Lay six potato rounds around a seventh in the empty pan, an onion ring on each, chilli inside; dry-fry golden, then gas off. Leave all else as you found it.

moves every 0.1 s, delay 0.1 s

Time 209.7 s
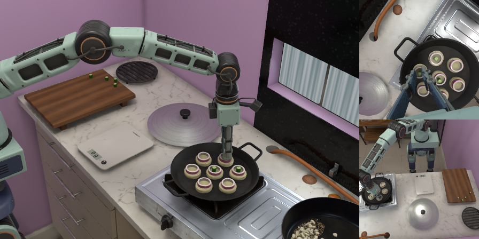C534 R539732548507600501506500400020e448643544

R482475523500499500506
R473480533499496500500
R468488538499494501500
R466493542500493501500
R465497543500492501500
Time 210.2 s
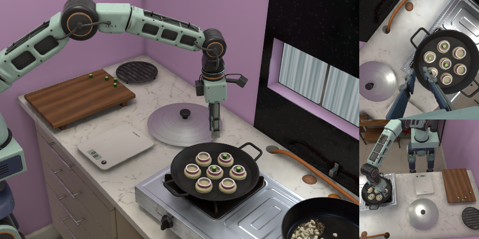C534 R528721561507600500511500401026e438629550

R465499543500491500500
R466500542500491500500
R466500541500491501500
R465500542500490501500
R465500542500490501500
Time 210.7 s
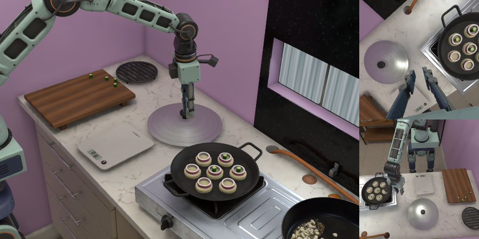C534 R509720585507600501528499404026e426617559

R465500543500489501500
R466500541500489500500
R465500542501489500500
R466499541501489501500
R466500542500489501500e491498510
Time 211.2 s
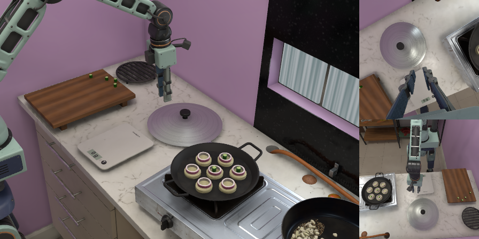C534 R490720609507600503547499412026e417612566

R466501541500489500500
R465500542500489500500
R465499542500488501500
R466500542500489501500
R466500542501489500500
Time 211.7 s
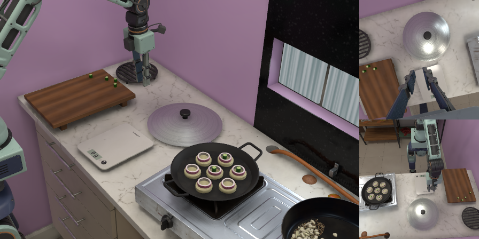C534 R471720632505600504565499424026e411612573

R465500542501489500500
R465500542500489500500
R466501542500489500500
R467501541500489500500
R466500541501489501500
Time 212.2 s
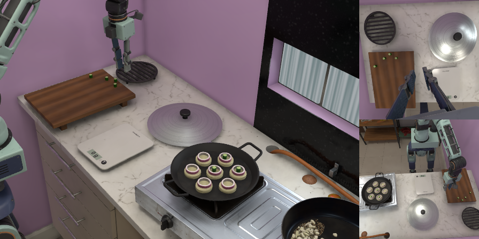C534 R452721656505600505580499439026e407615583

R465501543501490501500
R466503542500490500500
R466507542500490500500
R465511542501491500500
R468516539501492500500
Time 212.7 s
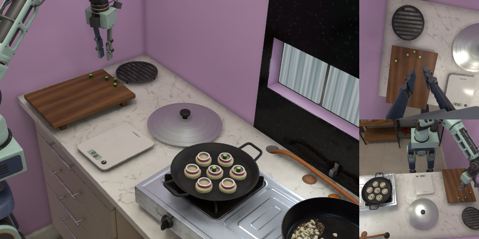C534 R433722679503600505590500456026e402624597

R470521537501492500500
R474530532501493500500
R478537526501494500500
R486537517501496500500
R493532509
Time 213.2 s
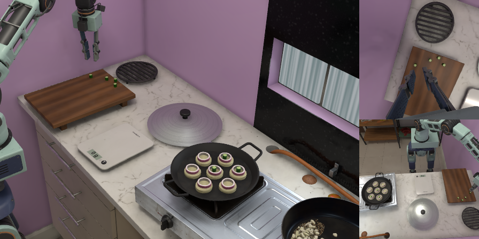C534 R417736698502600506595500470026e397641612

R499522504
R500512501
R500505500
R500501500
hold
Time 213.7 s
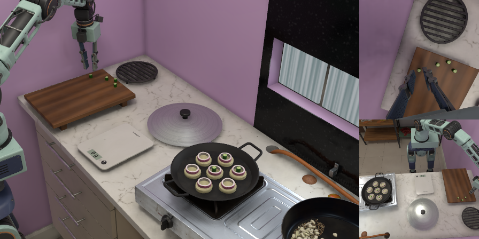C534 R415747701502600507596500471026e396647615

hold
hold
R500507500
R499514501
R499517501
R499515501
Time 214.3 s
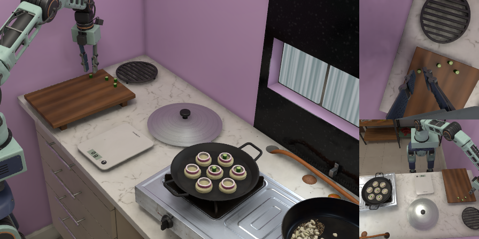C534 R415751701502600507596500471026e397649616

R500511500
R500506500
hold
hold
R500500500500500500486
hold
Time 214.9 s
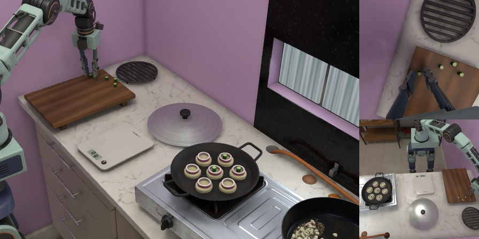C534 R415755701502600507596500471026e397652617

hold
hold
hold
hold
R500491500
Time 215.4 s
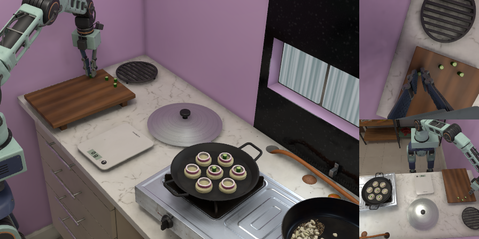C534 R415755701502600507596500471013e397652617

R500482500
R500479500
R500483500
R500491500
hold
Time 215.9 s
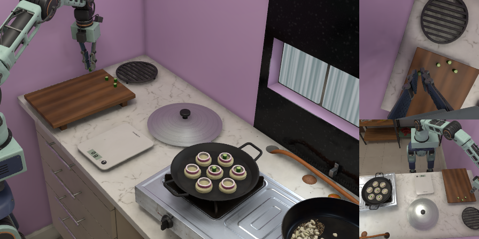C534 R415747701502600507596500471013e396648615

hold
hold
R501488499500501500500
R503475496500503500500
R507465489500504500500
R513461481500506500500
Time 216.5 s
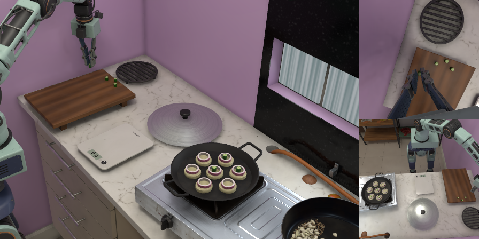C534 R415741700502600507595500469013e396644614

R520464472500508500500
R525470464499508500500
R528479459499508500500
R530485457499509500500
R531490455499509501500
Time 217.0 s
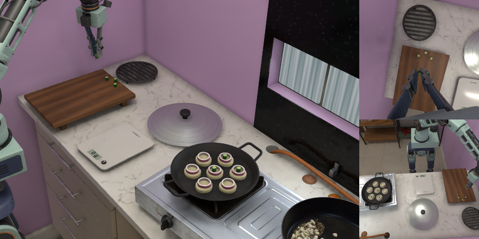C534 R427724684504600507590500456013e399625600

R531494456499509501500
R531498456499510500500
R531499455500511500500
R531499454500511500500e508486474
R532500453499511500500e508489476
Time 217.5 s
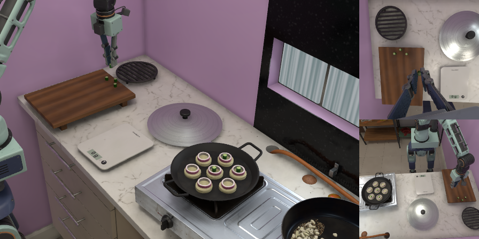C534 R444721659504600506580501440013e403614584

R531500455499510500500e507491479
R531500455499511500500
R532500454499511500500
R532500454499511500500
R532500455500512500500
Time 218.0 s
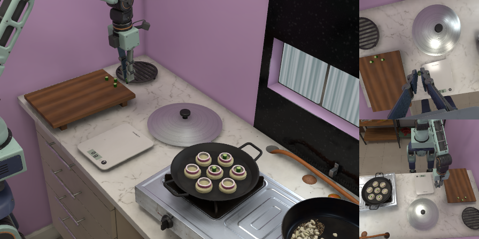C534 R461720633505600505566500425013e407608572

R531500455500512500500
R532500454499511500500
R532500455499511500500
R532500455500512499500
R531501455500511499500
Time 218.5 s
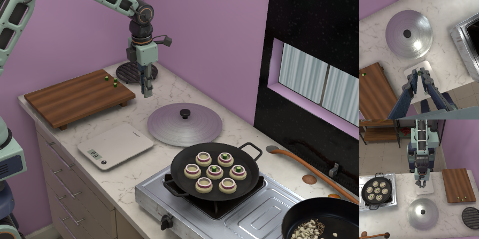C534 R478720608506600503548500412013e411607563

R531500455500511500500
R532500455499511500500
R532500454499511500500
R531500454500511500500
R532500454500510500500
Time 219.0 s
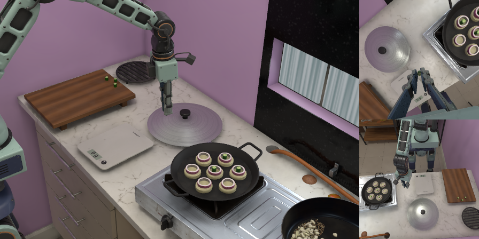C534 R495720583506600502528500404013e418609556

R532500454500510499500
R531501455500510499500
R531500454499510500500
R531500456499509500500
R532500455500509499500
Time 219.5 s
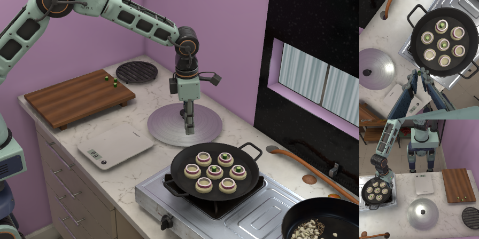C534 R513720557506600501509500400013e428616548

R532500454500508499500
R531500455500508499500
R531501455500508499500
R531503456500507500500
R525506464
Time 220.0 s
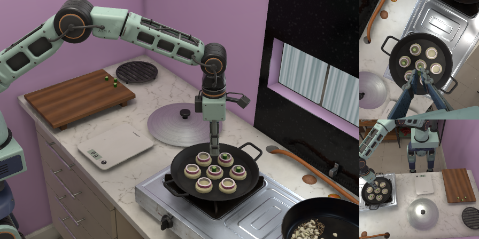C534 R530720532507600500492500400013e440629538

R519508473
R512508484
R506507493
R502504498
hold
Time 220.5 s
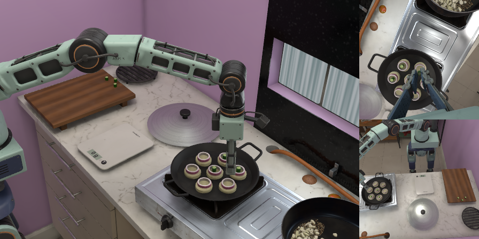C534 R539724519506600500490500401013e448643531

R500500500
hold
hold
hold
R500508500
R500516501
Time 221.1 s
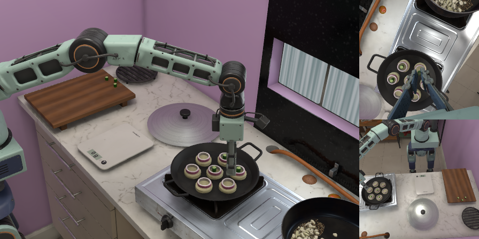C534 R539725519507600499490500401013e448643531

R500519501
R500516500
R500512500
R500507500500500499507
hold
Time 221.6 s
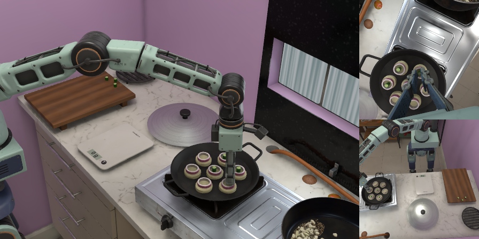C534 R539733519506600499490500401013e449645531

hold
R500500500
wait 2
R499491500
R498481503
R493475513
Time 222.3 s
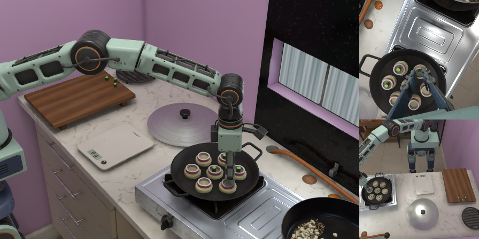C534 R539732519507600499490500401020e448644532

R486476524500499500506
R479480535500496501500
R474487542499494501500
R473493546499493501500
R472497547500492501500
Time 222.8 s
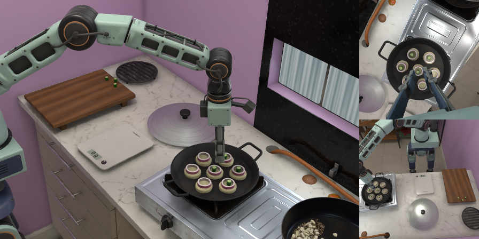C534 R530721533507600499495500400026e440629539

R472499545500491501500
R473500544500491501500
R472500546500491501500
R472500545500491501500
R472500546500490501500
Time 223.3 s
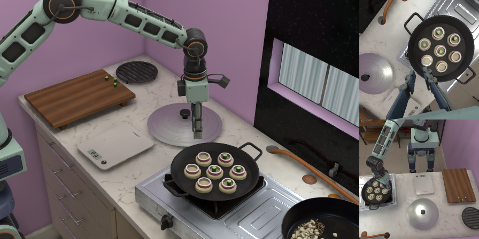C534 R515720559507600500511499401026e429618550

R473500546500489501500
R473500545500489502500
R472500545500489501500
R473500545499489501500
R473500545499489501500
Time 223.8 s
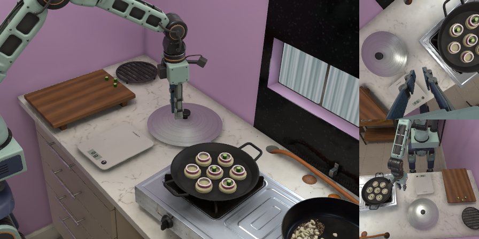C534 R500721584505600501531499405026e421613558

R473500545500489501500
R473500545500489501500
R473500545500489501500
R473500546500489501500
R473500545500489501500
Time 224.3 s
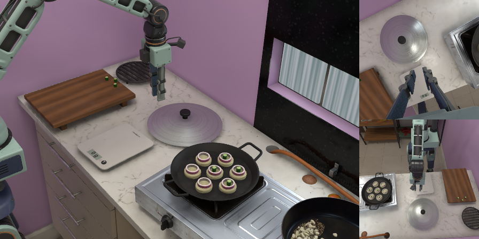C534 R485721610504600500551498414026e416612567

R472500545500489501500
R472500545500489501500
R473500545500489501500
R473500545500490501500
R472501546500490501500
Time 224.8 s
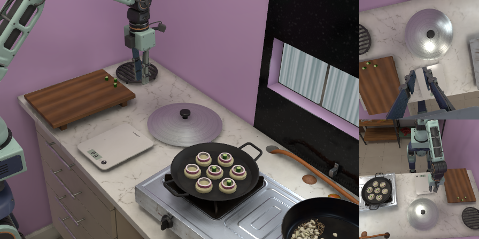C534 R470720635502600500568498427026e412615577

R473502545501490500500
R474504544501490500500
R473507544500491501500
R473511545500491501500
R475517542500492500500
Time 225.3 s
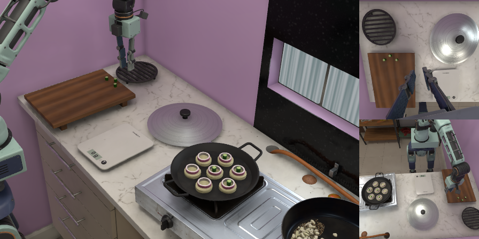C534 R455722660501600500581499441026e410623591

R476522540501492500500
R479531536501492501500
R484537528500493500500
R490536517
R494531510501499500500
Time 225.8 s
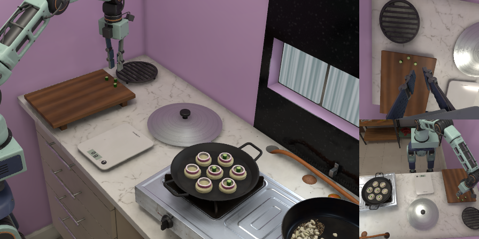C534 R443737681500600499589499454026e408639605

R498521503
R500513501
hold
hold
hold
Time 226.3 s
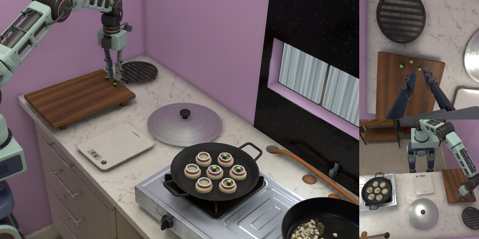C534 R441747683500600500589500455026e408645609

R500500500
hold
hold
R500507500
R501514499
R501517499
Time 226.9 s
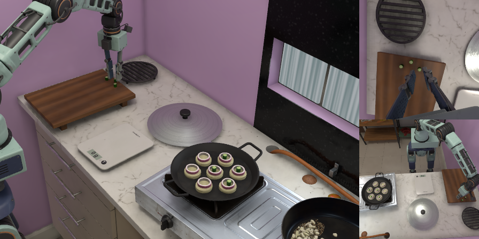C534 R441749683500600500589500455026e408646609

R500515499
R500510500
R500506500
R500503500
hold
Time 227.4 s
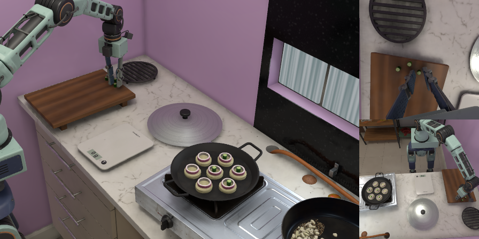C534 R441755683500600500589500455026e409649610

R500500500500500500487
hold
hold
hold
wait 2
R500491500
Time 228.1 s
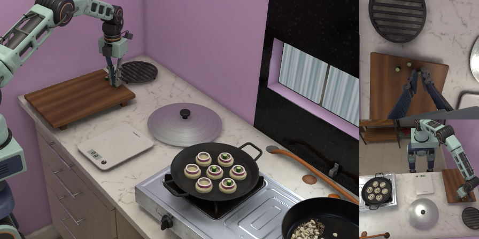C534 R441755683500600500589500455013e409649610

R500482500
R500479500
R500483500
R500490500
hold
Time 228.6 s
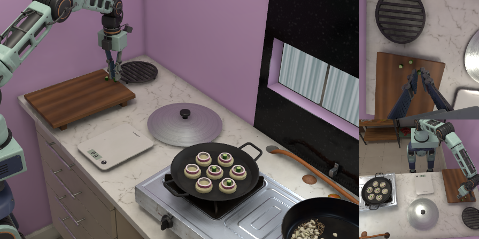C534 R441747683500600500589500455013e408645608

hold
hold
R501489499500501500500
R502476497500503500500
R506465489500505500500e503479486
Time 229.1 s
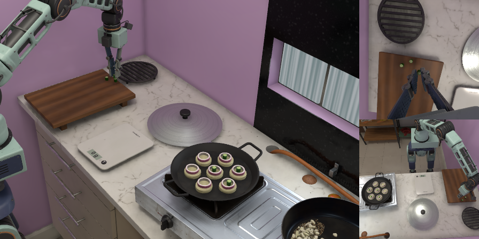C534 R442743683500600500588500453013e408644608

R511461481500507500500
R519463471500508500500
R522470463500508500500
R526478457499509501500
R527485455499510501500
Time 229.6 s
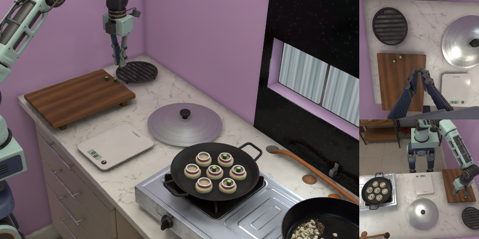C534 R450725668501600501581500441013e409628596

R528491454499510500500
R528494453500510500500
R528497453500511500500
R529499453499511500500
R529500454499511500500
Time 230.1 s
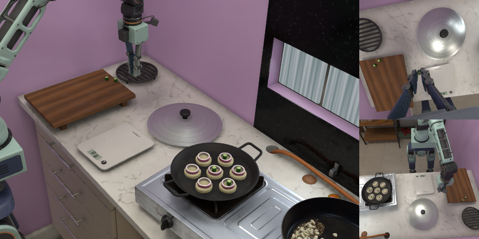C534 R466721642500600501568500426013e412617581

R528500454500511500500
R528500453500511500500
R529499453499512500500
R528500455499512500500
R528500454499511500500
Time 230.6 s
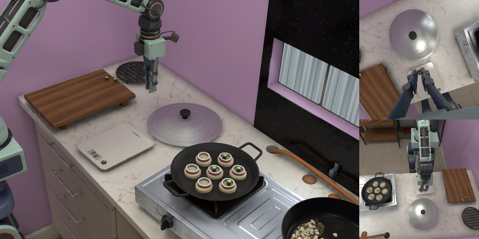C534 R481721616500600500550500413013e416614570

R528500453500511500500
R529500453500511500500
R529500453500511500500
R529500454500510500500
R529500454500510500500
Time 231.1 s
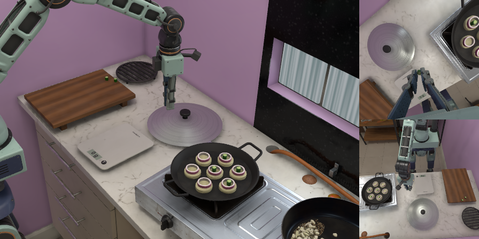C534 R497720590500600501530501405013e422614561

R529501453499510500500
R528500453499509500500
R528500453500508499500
R529501453500508499500
R527503456500507500500
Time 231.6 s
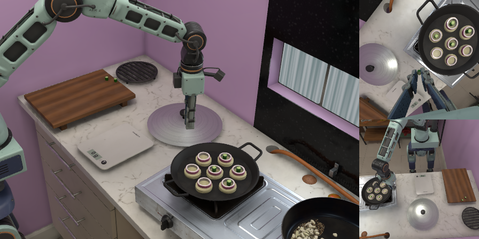C534 R513721564500600500513500401013e430619552

R523506463499505500500
R517508472
R510509484500501499500
R505508493
R501505498
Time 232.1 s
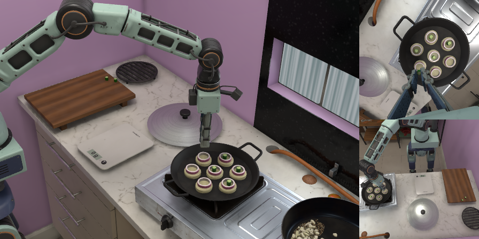C534 R522724548500600500507500400013e438627545

hold
hold
hold
hold
R500508500
R500516500
